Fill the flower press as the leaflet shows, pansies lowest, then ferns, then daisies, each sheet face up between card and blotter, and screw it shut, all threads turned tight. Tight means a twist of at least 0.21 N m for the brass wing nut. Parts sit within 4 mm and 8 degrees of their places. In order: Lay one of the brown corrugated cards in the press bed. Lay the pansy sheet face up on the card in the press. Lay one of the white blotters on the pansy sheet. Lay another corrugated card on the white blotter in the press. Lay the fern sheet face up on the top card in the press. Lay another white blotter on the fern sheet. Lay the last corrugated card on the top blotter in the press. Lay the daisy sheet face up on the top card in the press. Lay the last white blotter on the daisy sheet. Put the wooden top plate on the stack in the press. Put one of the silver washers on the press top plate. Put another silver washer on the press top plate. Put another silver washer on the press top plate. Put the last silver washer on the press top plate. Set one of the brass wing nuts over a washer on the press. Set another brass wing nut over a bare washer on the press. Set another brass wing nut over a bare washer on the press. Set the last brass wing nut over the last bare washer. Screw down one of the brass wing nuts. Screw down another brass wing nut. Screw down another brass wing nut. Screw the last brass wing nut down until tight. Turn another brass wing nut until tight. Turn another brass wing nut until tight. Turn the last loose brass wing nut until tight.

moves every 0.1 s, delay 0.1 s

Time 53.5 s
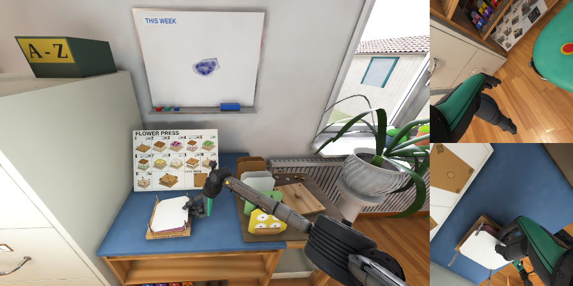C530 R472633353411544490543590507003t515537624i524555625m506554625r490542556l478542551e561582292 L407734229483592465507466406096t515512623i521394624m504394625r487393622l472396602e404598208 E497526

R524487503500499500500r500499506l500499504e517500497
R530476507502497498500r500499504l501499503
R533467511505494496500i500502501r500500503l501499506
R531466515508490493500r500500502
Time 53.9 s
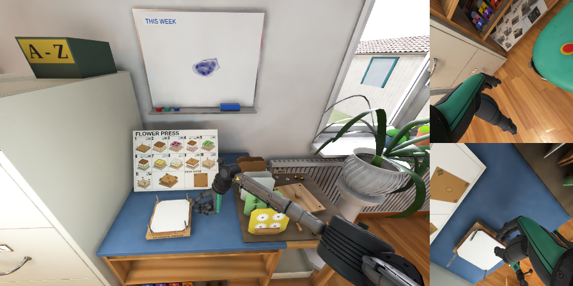C530 R482629355411545489544589509016t515531624i524562625m506563625r490540561l478540554e568581291 L407734230483592465507466406096t515512623i521394624m504394625r487393622l472396602e404599208 E497526

R525472517510487491500r500500502l501499504
R521475518511486490500r500500502l500500502
R520476518511486490500r500500502
R521476518511486490500r500500502l500500501
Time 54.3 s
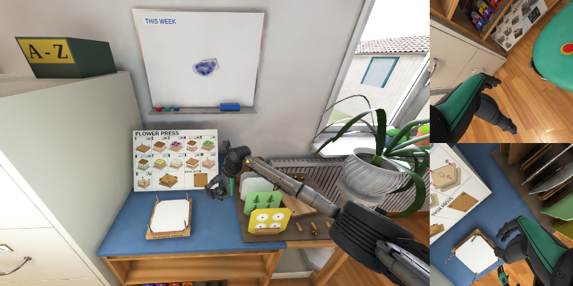C530 R493617361419556483551581528017t515531624i524563626m506563625r490540563l479539559e573573295 L406734230483592465507466406096t515512623i521394624m504394625r487393622l472396602e404599208 E497526

R521476518511487490500r500500502
R521476518511487490500
R520477518511486490500
R520476518511486490500
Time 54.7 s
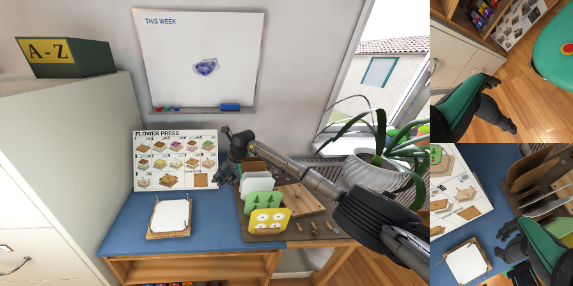C530 R502608368432570478554568550017t515531624i524563626m506563625r490540566l479539560e574565298 L406734230483592465507466406096t515512623i521394624m504394625r487393622l472396602e404599208 E497526

R521477517511487490500
R521478516511487490500
R521479516512486491500
R520480517512486490500
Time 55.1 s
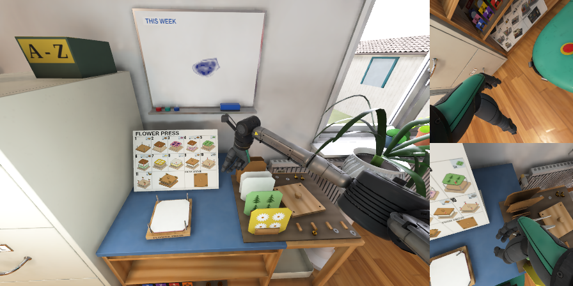C530 R511599375447582479551551569017t515531624i524563626m506563625r490540566l479539560e576558300 L407734230483592465507466406096t515512623i521394624m504394625r487393622l472396602e404599208 E497526

R520482517511486490500
R520484517511487490500
R521486516511487490500
R521489516512487490500
